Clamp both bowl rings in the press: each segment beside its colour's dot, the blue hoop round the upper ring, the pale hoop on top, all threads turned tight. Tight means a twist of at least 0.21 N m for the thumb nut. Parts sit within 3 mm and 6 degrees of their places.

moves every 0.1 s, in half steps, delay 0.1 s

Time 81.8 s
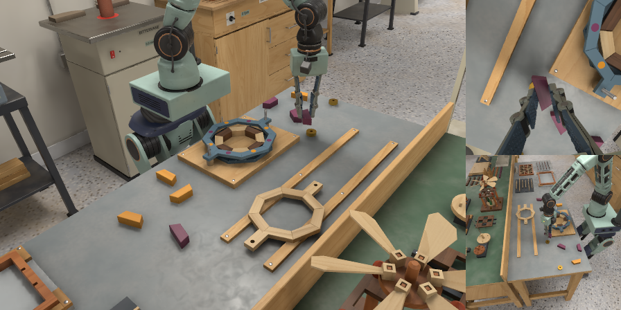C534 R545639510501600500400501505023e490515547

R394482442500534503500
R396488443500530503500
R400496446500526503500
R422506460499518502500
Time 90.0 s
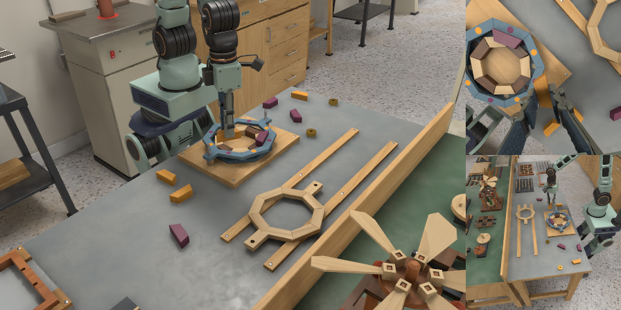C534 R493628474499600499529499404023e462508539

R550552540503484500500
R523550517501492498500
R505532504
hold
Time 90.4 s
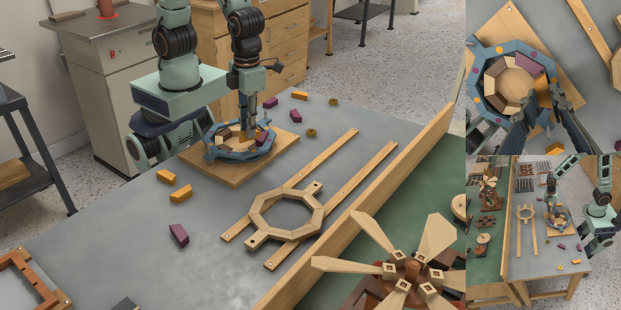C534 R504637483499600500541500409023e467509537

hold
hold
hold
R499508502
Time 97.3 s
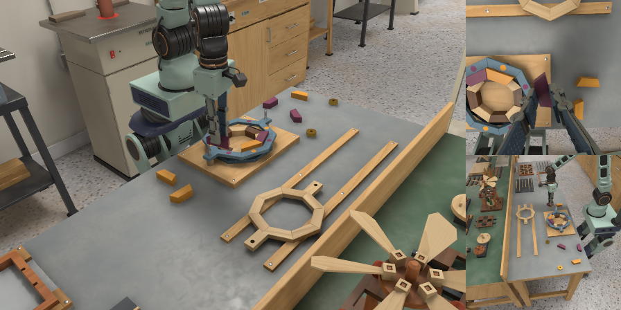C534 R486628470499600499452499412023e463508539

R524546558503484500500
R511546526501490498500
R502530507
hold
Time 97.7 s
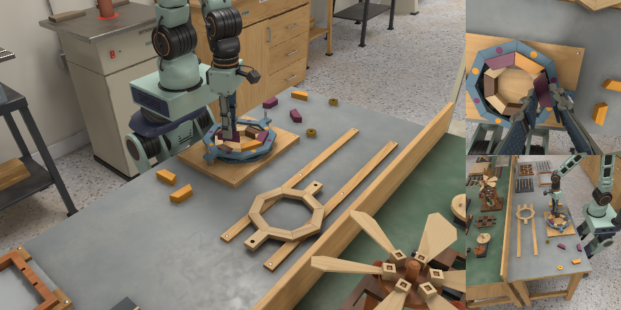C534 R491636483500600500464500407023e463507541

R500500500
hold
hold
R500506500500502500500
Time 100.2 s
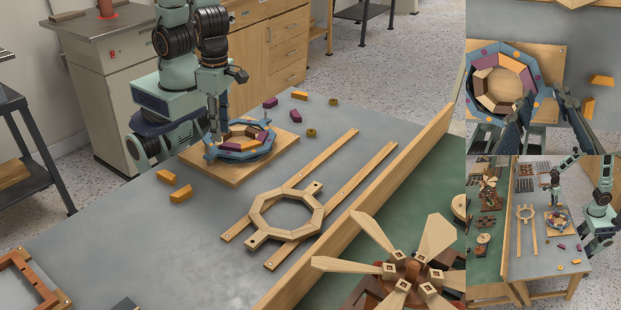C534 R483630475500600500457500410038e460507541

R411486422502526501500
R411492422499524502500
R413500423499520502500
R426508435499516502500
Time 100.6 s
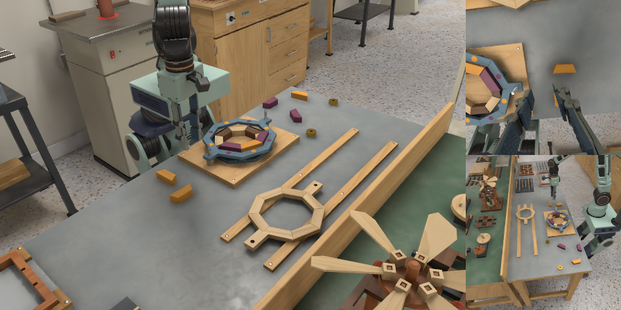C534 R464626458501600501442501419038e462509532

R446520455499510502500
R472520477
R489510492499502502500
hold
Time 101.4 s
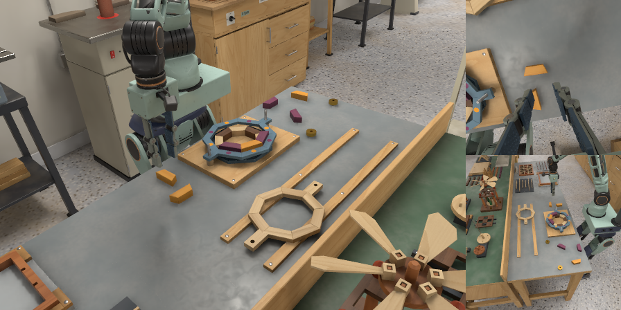C534 R452629447500600501435500424038e463513521

B472516501
B464521501
B464520501
B474515500
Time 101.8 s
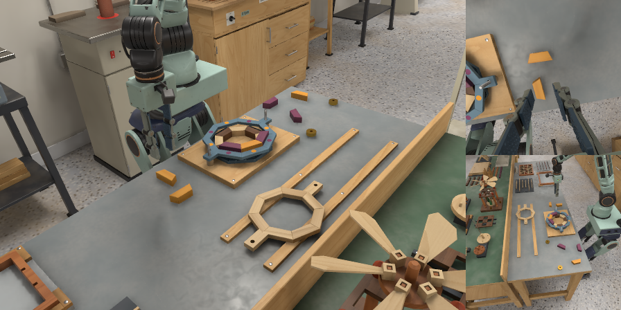C534 R449629459500600501435500424038e460513532

B488506500
R502502497500500500500
hold
hold
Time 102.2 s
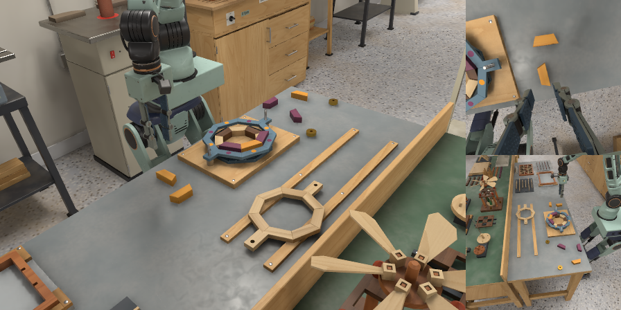C534 R447629467500600500435500424038e457513540

hold
hold
R500490500
R500488500
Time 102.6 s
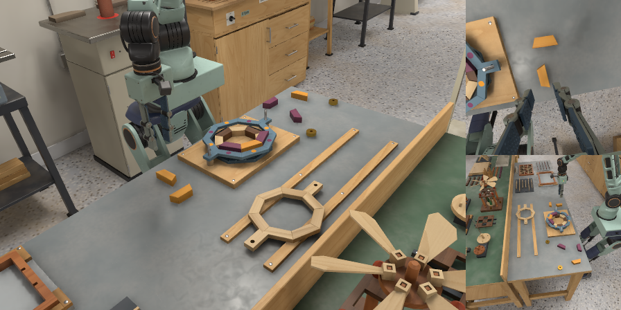C534 R447629466500600500435500424038e457513540

R502530501
R503578500
R503586500
R500560500
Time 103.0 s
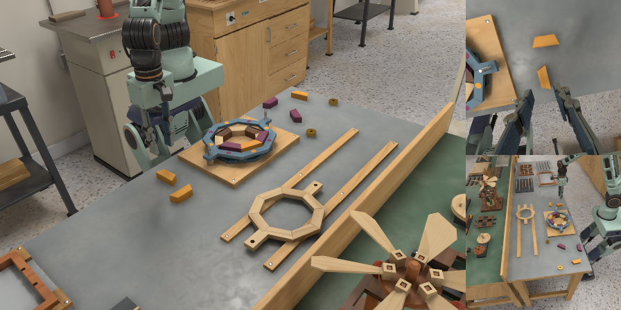C534 R447636466500600500435500424038e459515536

R499530502
hold
R502500501
hold
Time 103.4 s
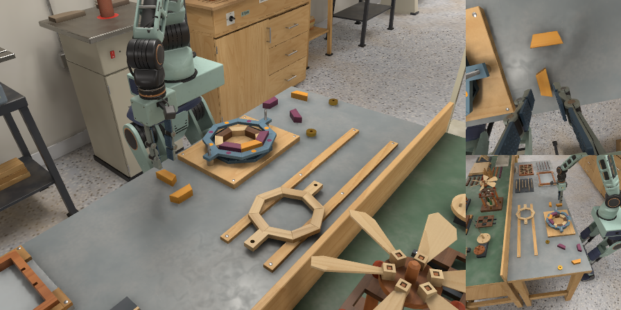C534 R447644466500600500435500424038e460518532

R500504500
R500524497500502500500
R500544497
R500550497500502500500
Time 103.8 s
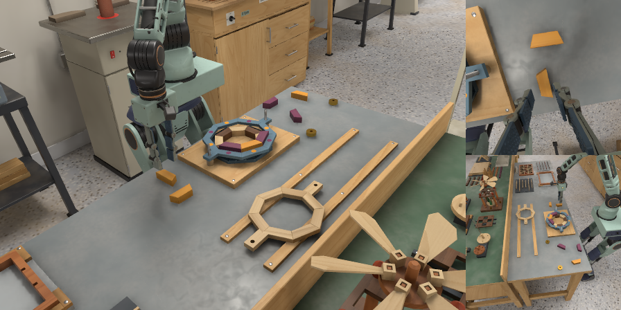C534 R447646466500600500435500424038e460518530

R500542497
R500526500
hold
hold
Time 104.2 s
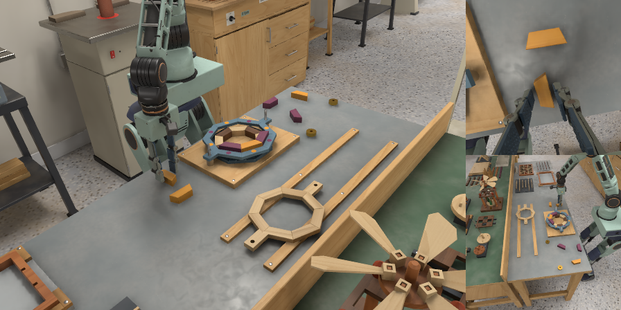C534 R447655465500600500434500425038e461522525

R500500500498500499474
R500500500
R500500500500500500500
hold
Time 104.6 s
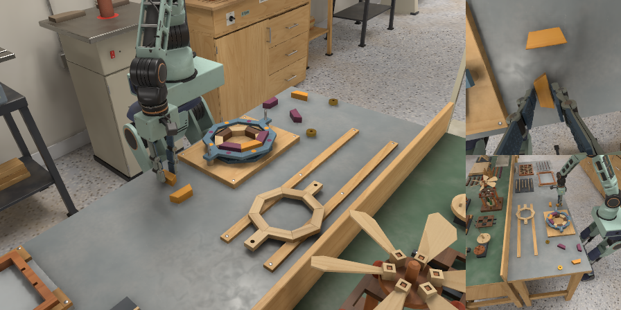C534 R447655466500600500434500425025e460522525

R500500500
hold
hold
hold
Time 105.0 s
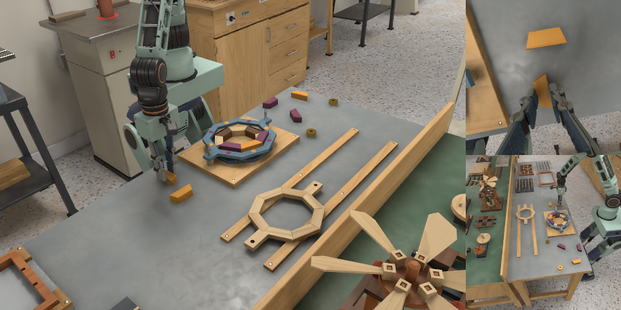C534 R447655466500600500434500425023e461522525

R505478504
R513454510500502500500
R531434523500508500500
R548424536500512500500
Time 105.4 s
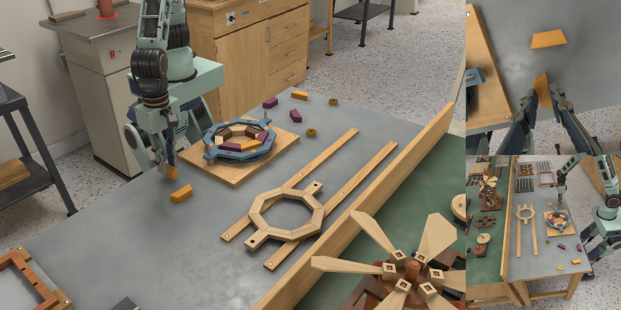C534 R449648467500600500433500426023e460519529

R561424545502518501500
R568428550502522501500
R571434552502524501500
R574438555501526498500
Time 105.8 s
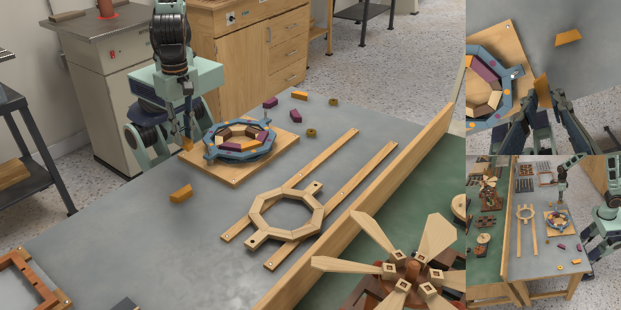C534 R463632477499600499423499436023e460511546

R577452557501526498500
R577476557503524500500
R561524545503522500500
R542564531501520498500
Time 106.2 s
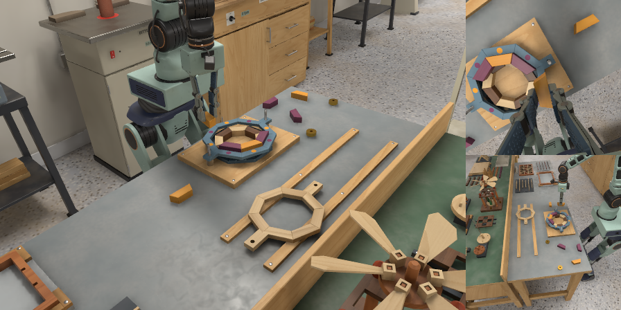C534 R479624489499600500413499451023e456507559

R521572515501514498500
R508552506
R502528501498502499500
hold
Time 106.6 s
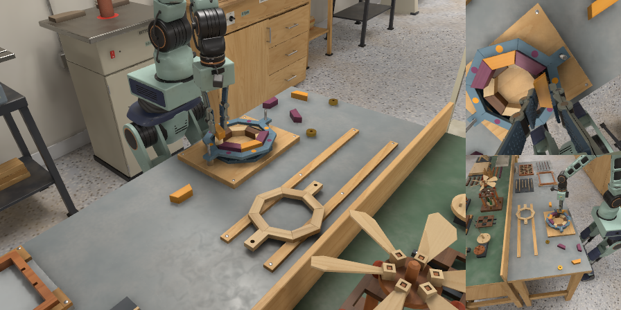C534 R483637492500600501409500459023e462509555

hold
hold
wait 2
R498508499
R498518499501502498500
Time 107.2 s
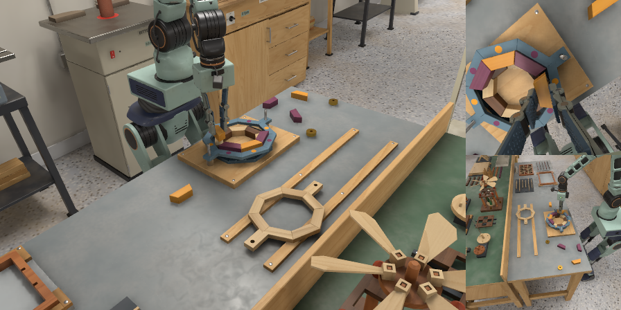C534 R483638492500600500409500459023e462509554

R500524497
R498526499
R497522498
R496514495
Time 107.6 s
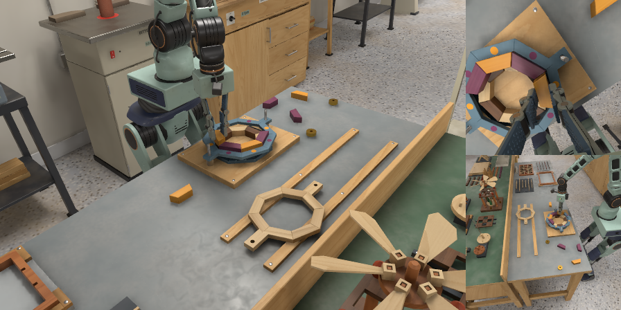C534 R483643492501600501408501460023e465511551

R498508496
R500506497
hold
hold
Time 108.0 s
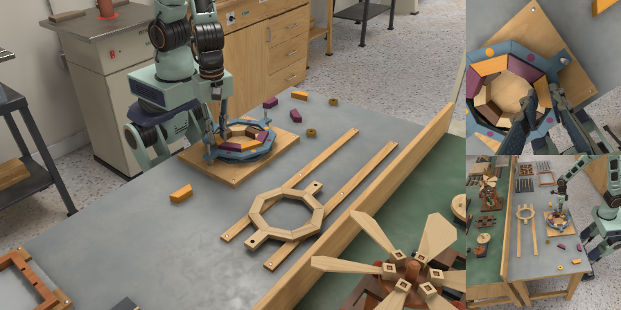C534 R482645491501600501409501460023e466512549

R500500500500500500511
hold
hold
hold
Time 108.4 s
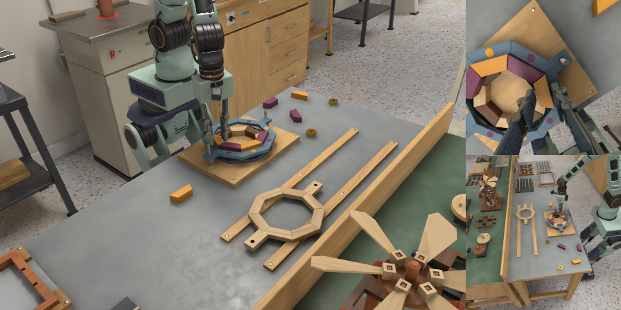C534 R482645491501600500409501460034e466512549

R500496500
R500474497500496500500
R496450489500488500504
R482438467500460500500
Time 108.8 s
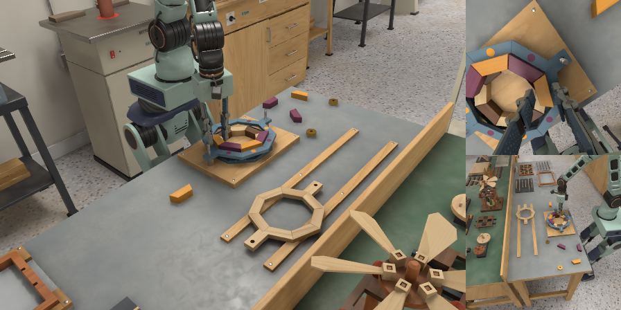C534 R482643491501600500409501459034e465511551

R471440441500428500500
R465466429502410501500
R464494428502406501500
R464516428502404501500
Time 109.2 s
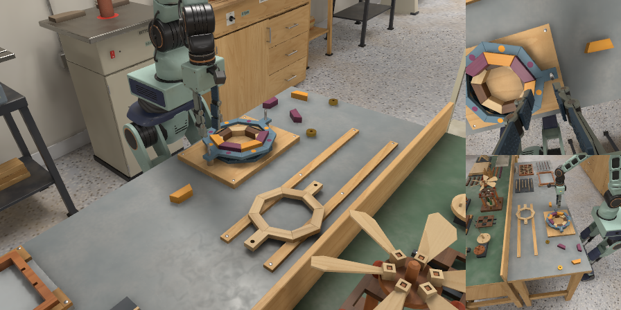C534 R477631480501600500437501422038e461510550

R466522432500404500500e508524442
R466526432498402499500
R466528432498402499500
R462532427500404500500
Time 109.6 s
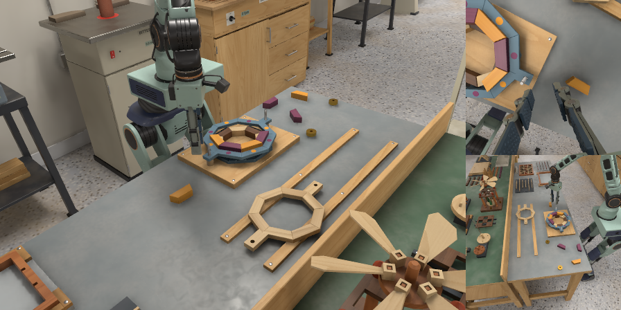C534 R469635465500600501504501400038e462516536

R462534424498410499500
R468532436498434499500
R476526452497458500500
R489514474497480500500
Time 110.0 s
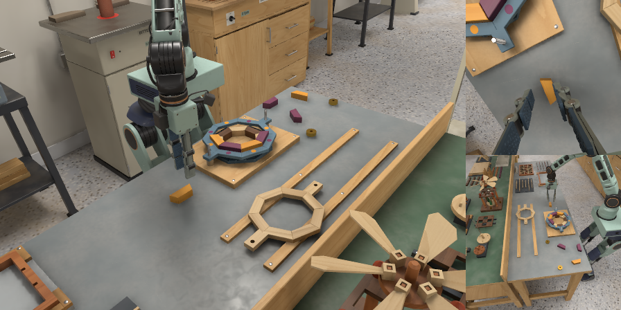C534 R461642450500600501562501421038e458523522

hold
hold
hold
hold
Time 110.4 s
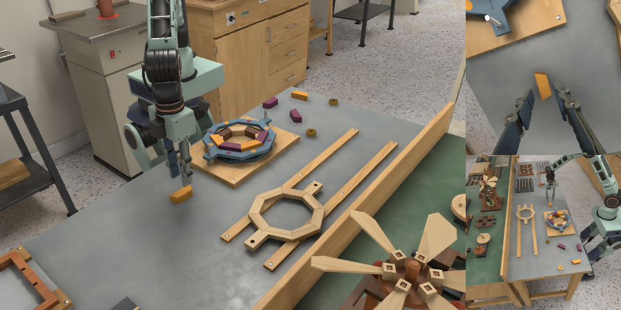C534 R460644447500600500568500427038e457525519

hold
R500524500
R498548499
R498554499
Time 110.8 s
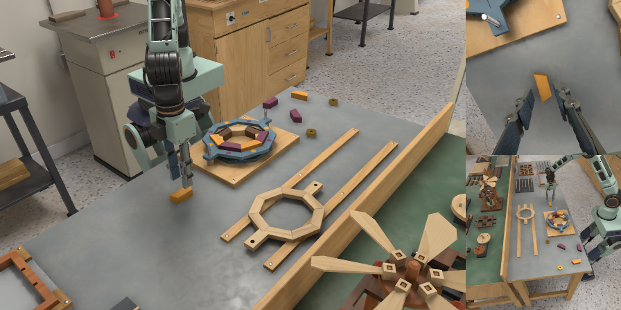C534 R460647447500600500568500427038e457526518

R498544499
R499524502
hold
R498500499
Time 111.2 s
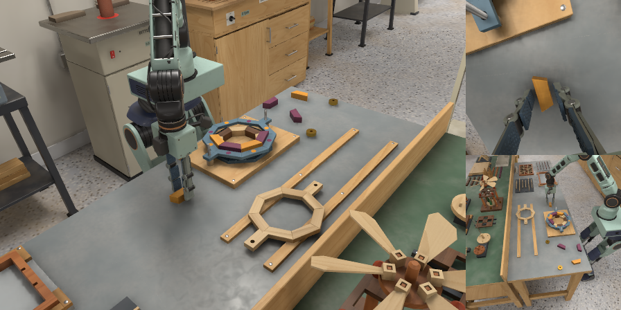C534 R459655447500600500568500427038e457530514

R498500499500500500474
hold
hold
hold
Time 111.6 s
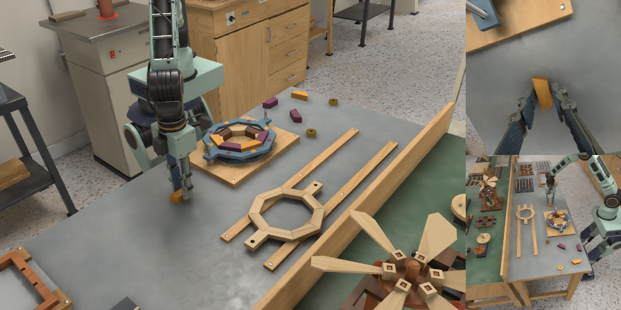C534 R459655446500600500568500427025e457530514

hold
hold
hold
hold
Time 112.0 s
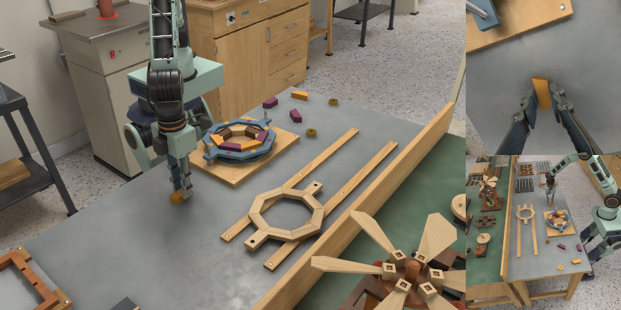C534 R459655446500600500568500427023e457530514

R502476501
R505448504500504500500
R512420511500522500500
R521408523500540500500
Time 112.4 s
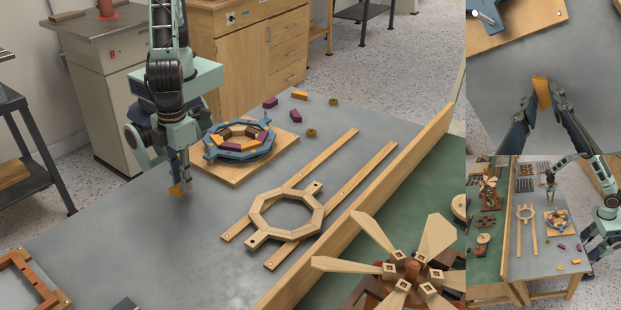C534 R460647447500600500566500425023e457527517

R539410541500554500500
R553426559500564500500
R565452573502572501500
R572478581502578501500
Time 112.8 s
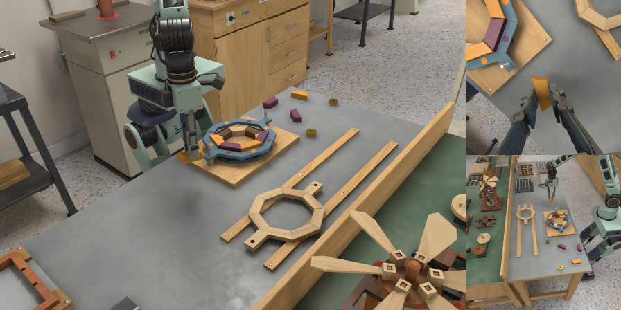C534 R469630457500600499529499404023e460518532

R577500584502584501500
R579510586500586500500
R575516583500584500500
R575518583501584498500
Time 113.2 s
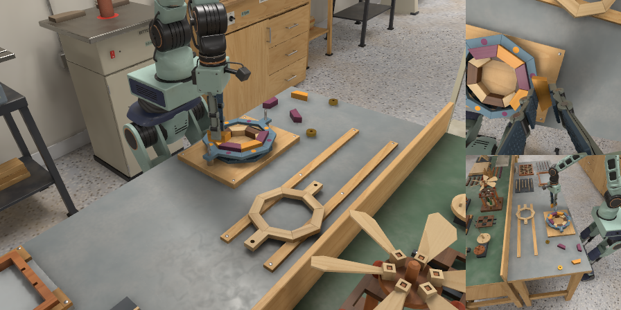C534 R486630476499600499468499405023e464513545

R575518583501580498500
R575518583500574497500
R574520582500564500500
R568520576501554498500
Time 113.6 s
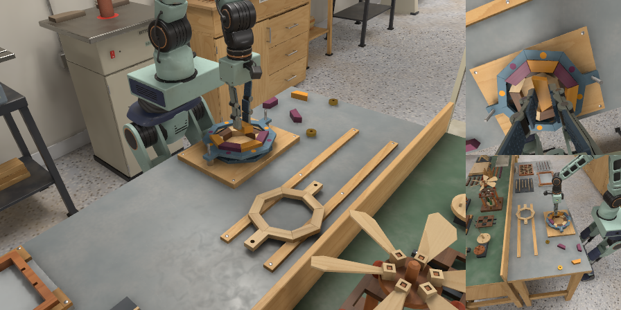C534 R502634494500600499422499438023e467511553

R555520560501538498500
R537516540501522498500
R517508520501510498500
hold
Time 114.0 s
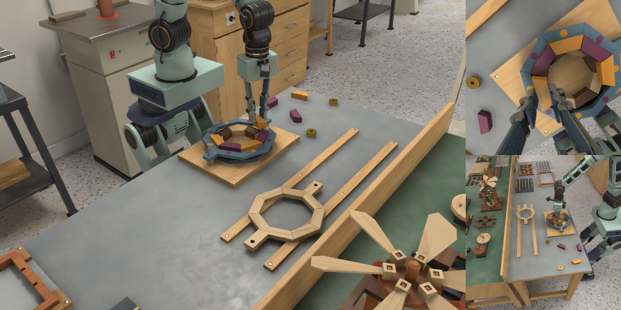C534 R512638505500600500409500458023e471511557

hold
R500500500
hold
hold
R500510500
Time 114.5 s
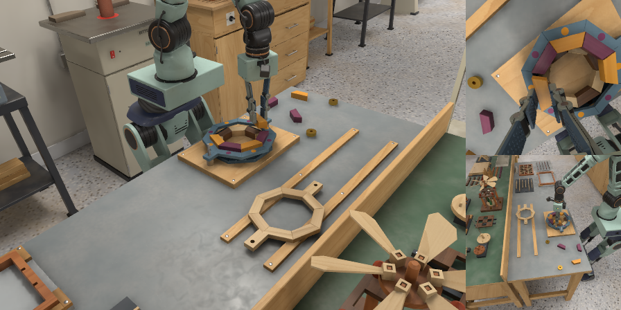C534 R512638506500600500409500459023e471511557

R500518497501502498500e514504498
R501526498
R500528500
R504522498498500499500
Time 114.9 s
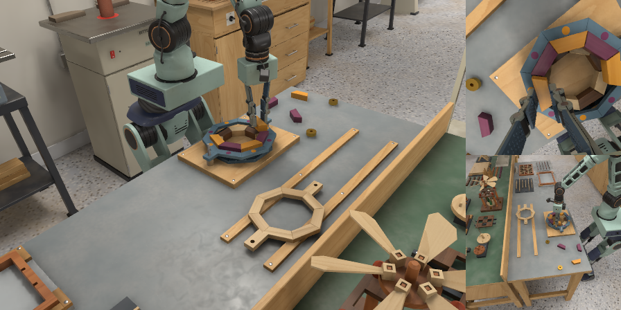C534 R513641505501600501409501460023e474512556

R507514498
R506508499
R503506500
hold
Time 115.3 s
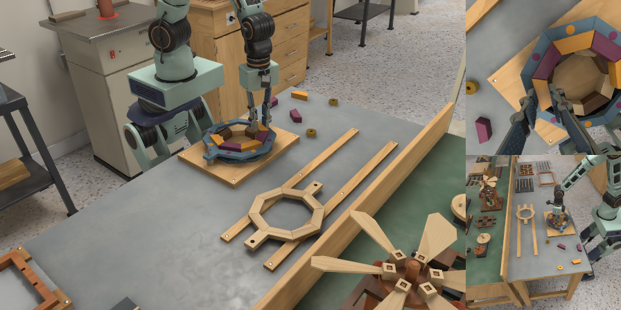C534 R514645505501600500409501460023e476513555

hold
R500502500500500500511
hold
hold
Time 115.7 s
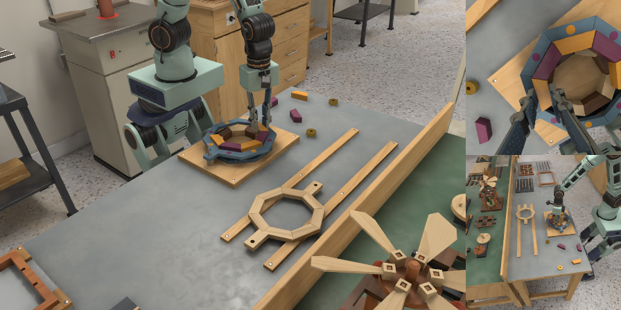C534 R514645505501600501409501459026e476513555

hold
R500486503
R502464504
R514444515500502500504
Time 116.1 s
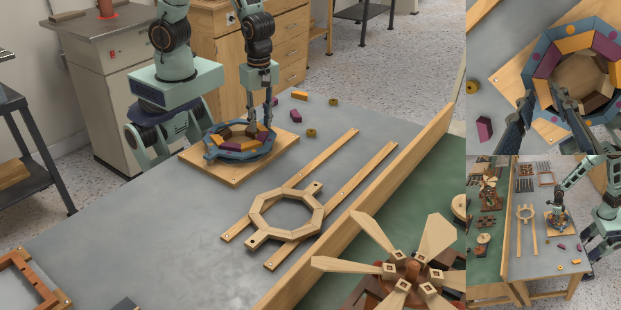C534 R514643505501600501409501460034e476513555

R534432535500508500500
R554448558499512502500
R567484574499516502500
R572514581502518501500
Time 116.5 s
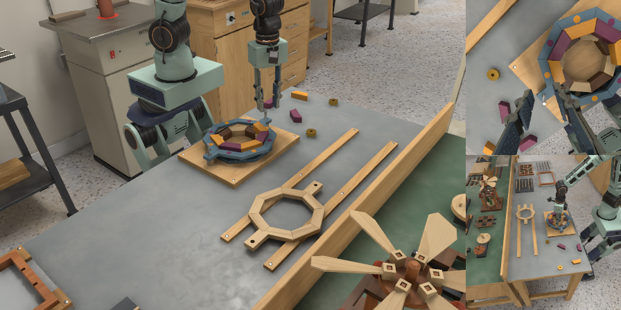C534 R522632515501600500406501466038e470510562

R572532581502518501500
R570538580500516500500
R567538577500516500500
R557536567501512498500
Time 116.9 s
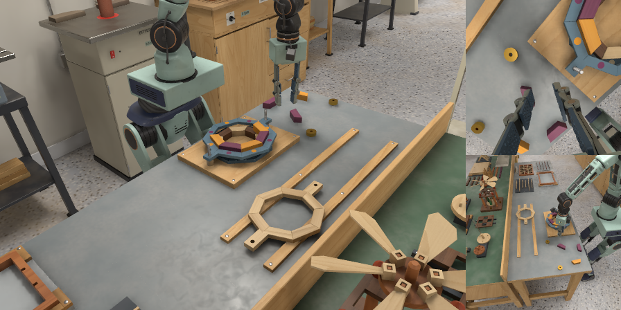C534 R538638532500600500402500478038e478512566

R540530547501506498500
R525520526
R510508513501502498500
hold
